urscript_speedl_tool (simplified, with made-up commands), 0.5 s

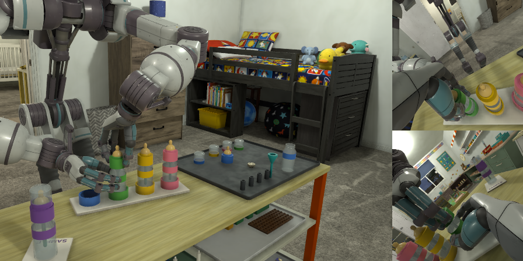R -227 435 993, 97 25 8, 8 1 -100, 42, tips 22 27 153, 30 89 154, 6 90 154. L -216 374 998, -1 100 -1, 76 0 -65, 38, tips 22 -28 153, 30 -85 154, 6 -88 154. Base. Camera 509, 1 27 96, 100 -4 0

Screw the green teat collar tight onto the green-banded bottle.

right: speedl(in_tool([0.000, 0.000, 0.000, 0.00, 0.00, 0.00]), a=5)
right: rq_move(196)
right: set_thumb([0.000, 0.000, 0.000])
right: set_index([0.000, 0.000, 0.000])
right: set_middle([0.000, 0.000, 0.000])
left: speedl(in_tool([-0.001, 0.006, 0.000, 0.00, 0.00, 1.29]), a=5)
left: rq_move(205)
left: set_thumb([0.000, 0.000, 0.000])
left: set_index([0.000, 0.000, 0.000])
left: set_middle([0.000, 0.000, 0.000])
set_base([0.000, 0.000, 0.000])
